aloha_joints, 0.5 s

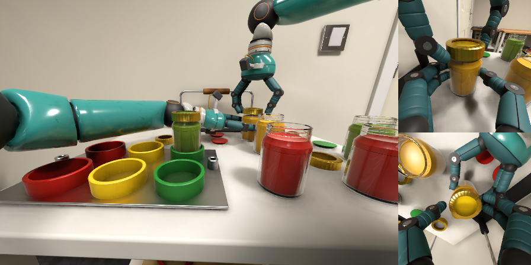R joints 127 87 -94 104 106 -84 14, 512 -312 893, 0 0 -100, 89 46 0, 66, tips 0 -42 142, 12 41 143, -12 41 143. L joints 94 10 -57 54 133 -42 9, 513 -302 847, -16 -97 -17, -99 17 0, 51, tips 0 33 144, 12 -34 146, -12 -34 146. Torso joints 356. Base. Camera 180 -30 927, 92 -31 -25, -32 -95 0
[1.632, 0.180, -0.989, 0.951, 2.326, -0.729, 0.157, 0.40, 0.000, 0.033, 0.144, 0.012, -0.034, 0.146, -0.012, -0.034, 0.146, 2.222, 1.520, -1.638, 1.807, 1.843, -1.463, 0.252, 0.52, 0.000, -0.042, 0.142, 0.012, 0.041, 0.143, -0.012, 0.041, 0.143, 0.356, 0.000, 0.000, 0.000]

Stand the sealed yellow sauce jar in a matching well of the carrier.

[1.633, 0.181, -0.989, 0.952, 2.326, -0.728, 0.159, 0.29, 0.000, -0.009, 0.125, 0.012, 0.002, 0.134, -0.012, 0.002, 0.134, 2.198, 1.523, -1.605, 1.807, 1.840, -1.472, -0.890, 0.52, 0.000, -0.042, 0.141, 0.012, 0.042, 0.143, -0.012, 0.041, 0.143, 0.356, 0.000, 0.000, 0.000]
